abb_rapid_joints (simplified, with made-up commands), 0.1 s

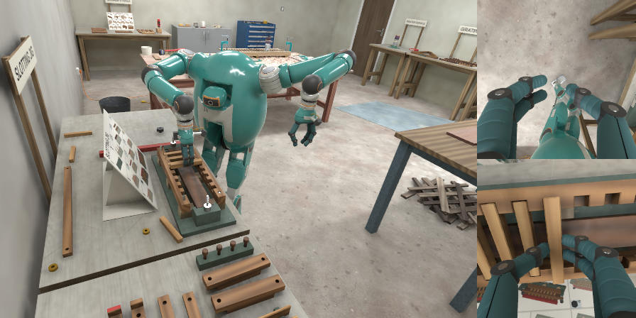R joints 98 16 -79 64 92 -82 18, 495 83 113, 2 4 -100, 65 76 4, 13, tips 0 -17 145, 12 14 146, -12 14 146. L joints 77 126 -73 126 -70 79 -23, 259 469 213, 0 0 -100, 76 -65 0, 25, tips 0 22 146, 12 -21 147, -12 -21 146. Torso joints 483. Base. Camera 1314 659 721, -79 -34 -51, -43 90 8
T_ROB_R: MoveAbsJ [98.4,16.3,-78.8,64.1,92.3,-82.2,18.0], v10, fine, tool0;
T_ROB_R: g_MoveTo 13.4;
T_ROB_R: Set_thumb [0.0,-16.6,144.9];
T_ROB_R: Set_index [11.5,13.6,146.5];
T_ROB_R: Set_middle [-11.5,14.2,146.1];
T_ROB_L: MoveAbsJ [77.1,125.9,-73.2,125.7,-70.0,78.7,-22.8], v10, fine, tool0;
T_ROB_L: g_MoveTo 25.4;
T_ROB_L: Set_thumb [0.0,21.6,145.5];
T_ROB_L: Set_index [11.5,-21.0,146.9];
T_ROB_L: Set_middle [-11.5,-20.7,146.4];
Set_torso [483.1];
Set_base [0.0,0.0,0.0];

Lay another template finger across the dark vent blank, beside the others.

T_ROB_R: MoveAbsJ [97.8,16.3,-79.0,64.2,91.9,-81.7,18.0], v40, fine, tool0;
T_ROB_R: g_MoveTo 0.0;
T_ROB_R: Set_thumb [0.0,-1.5,138.5];
T_ROB_R: Set_index [11.5,1.4,141.6];
T_ROB_R: Set_middle [-11.5,3.7,141.7];
T_ROB_L: g_MoveTo 25.3;
T_ROB_L: Set_thumb [0.0,21.5,145.1];
T_ROB_L: Set_index [11.5,-20.9,147.0];
T_ROB_L: Set_middle [-11.5,-20.3,146.3];
Set_base [-0.2,-0.1,0.0];
